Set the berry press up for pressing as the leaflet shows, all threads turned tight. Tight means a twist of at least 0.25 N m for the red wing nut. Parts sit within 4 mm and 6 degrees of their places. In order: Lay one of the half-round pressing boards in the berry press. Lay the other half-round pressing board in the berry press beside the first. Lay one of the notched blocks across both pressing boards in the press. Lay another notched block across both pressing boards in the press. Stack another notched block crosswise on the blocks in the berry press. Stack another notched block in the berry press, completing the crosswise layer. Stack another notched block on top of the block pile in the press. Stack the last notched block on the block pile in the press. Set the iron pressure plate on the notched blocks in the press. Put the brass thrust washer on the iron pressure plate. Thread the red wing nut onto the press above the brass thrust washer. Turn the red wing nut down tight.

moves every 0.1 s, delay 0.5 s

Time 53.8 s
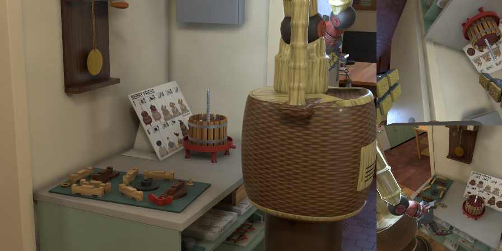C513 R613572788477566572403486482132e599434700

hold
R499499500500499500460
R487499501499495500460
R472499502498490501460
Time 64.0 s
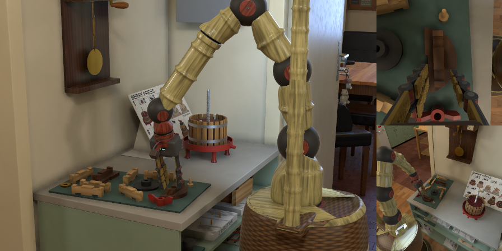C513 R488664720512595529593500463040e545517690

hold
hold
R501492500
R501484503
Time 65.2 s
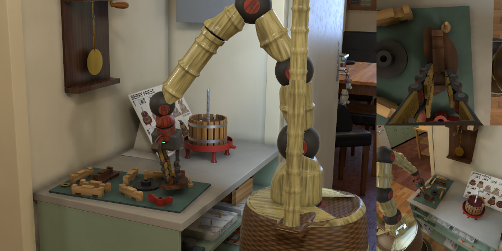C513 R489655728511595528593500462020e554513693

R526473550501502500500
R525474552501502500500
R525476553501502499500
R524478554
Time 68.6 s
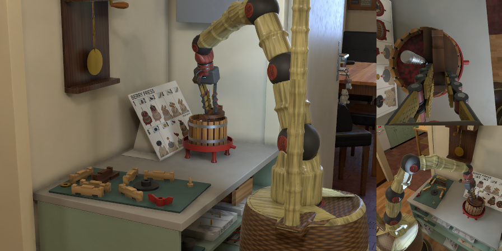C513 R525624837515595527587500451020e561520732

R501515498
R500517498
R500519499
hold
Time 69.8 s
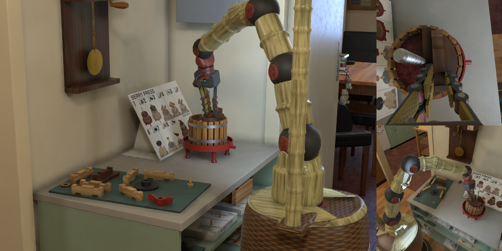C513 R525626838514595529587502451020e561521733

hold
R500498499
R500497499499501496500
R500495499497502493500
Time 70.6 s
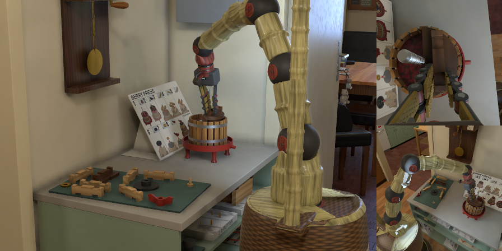C513 R525624837516595528587500451020e561520732

hold
hold
R500501499
R500503498
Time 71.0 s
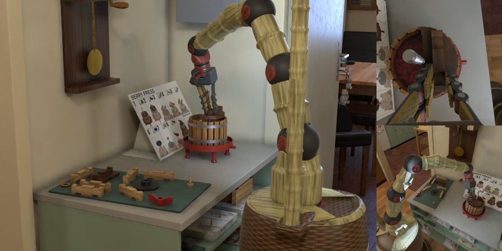C513 R525624838520595525586495450020e559521733

R500504498
R500505499
R500506499
R501508498
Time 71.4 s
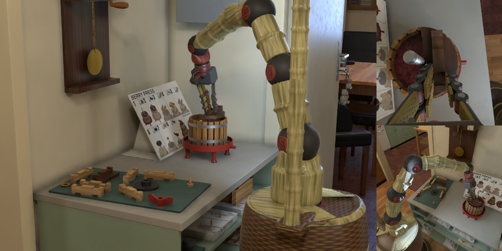C513 R525624838520595525586495450020e559522734

R501508498
R501507499
R500505499
R500504498
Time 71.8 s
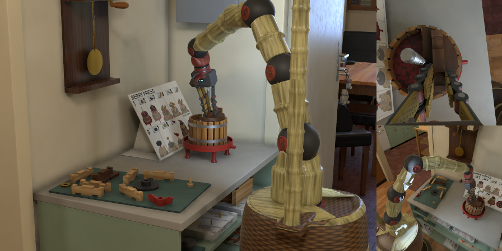C513 R524627838520595525586495450020e558523735

hold
hold
R501500498500500499510
R500499498500500499507
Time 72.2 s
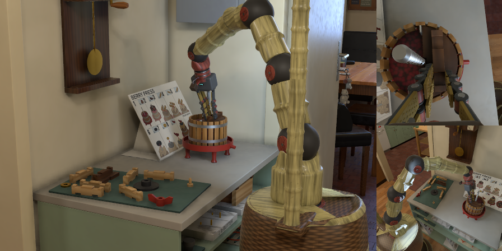C513 R525631838520595525586495450020e558523736

hold
R501499499
hold
R500497498
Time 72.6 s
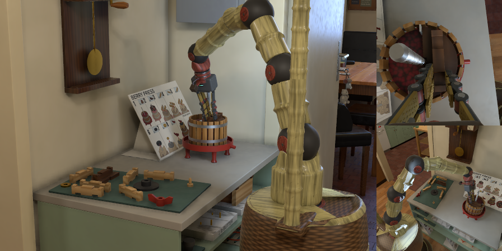C513 R525631838520595525586495450020e558523736

R498486495
R493476490
R483477479
R473488468501499500513
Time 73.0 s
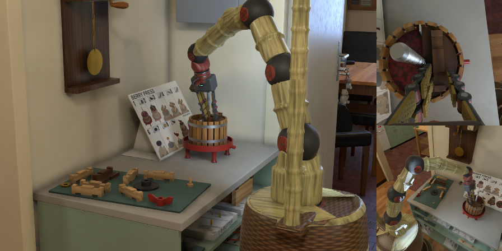C513 R525631838520595525586495450029e558523736

R463498461
R456502459500499500500
R453507460500499501500
R453510463500498501500
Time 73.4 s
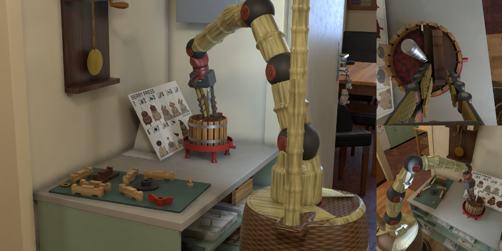C513 R521624833520595525586495450027e558521731

R452513465500498501500
R451514465500498501500
R451516466501498501500
R452516466
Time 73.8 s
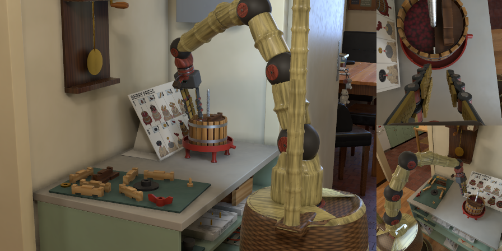C513 R503626817520594527587496451029e553520724

R452515466500498501500
R452515466500498501500
R452515466500498502500
R452515465501498502500
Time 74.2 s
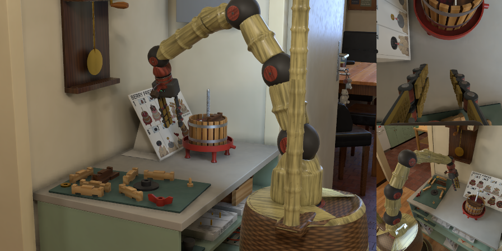C513 R482632802519594529589496454040e543523721

R452515465501498502500
R453516466500498501500
R454516467500498501500
R455516468
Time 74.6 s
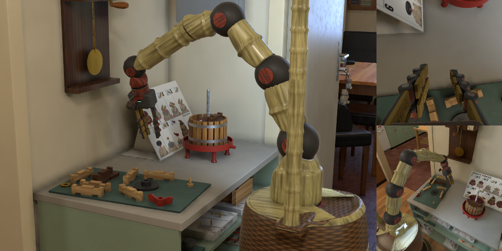C513 R461639787518594530590497456040e531528717

R460516470500498502500
R465516474
R473514480
R479513484500499501500
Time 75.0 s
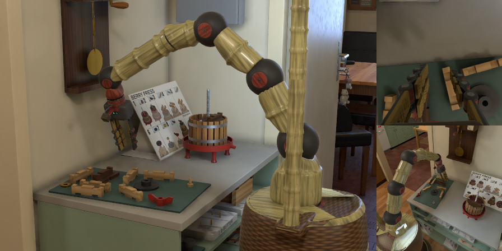C513 R440646772517593532591498458040e517536713

R486510489
R490507492
R496503496
hold
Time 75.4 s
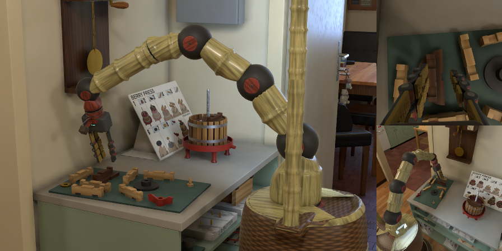C513 R424654760515593533591499460040e506545709

hold
hold
hold
hold
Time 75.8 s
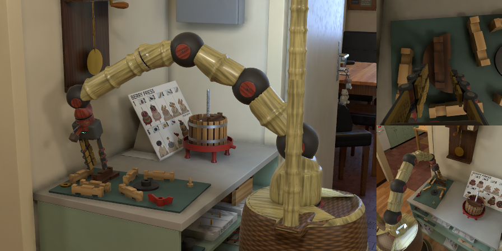C513 R419658756515593533592499460040e502550707

R502498501
R502498502
hold
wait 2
R504508503
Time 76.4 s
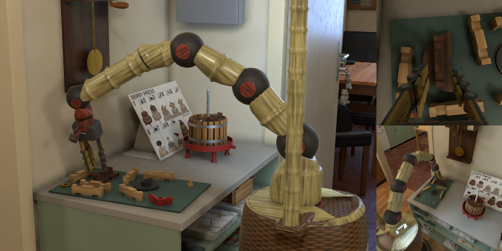C513 R419658756514593533592500460040e503549707

R505517506500501500460
R505519507
R504514506
R504507503
hold
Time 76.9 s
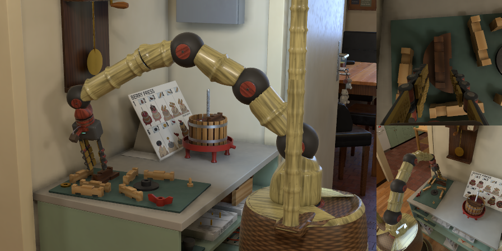C513 R419658756514593533592500460040e502550708

hold
hold
hold
hold
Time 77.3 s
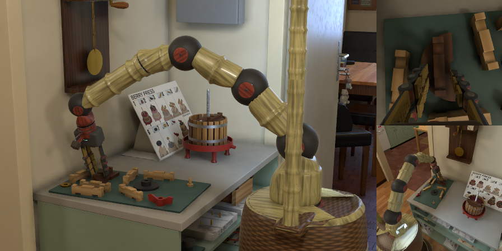C513 R421666759515593533591499459038e501552710

R501493500
R501487500
R501478500
R504474502
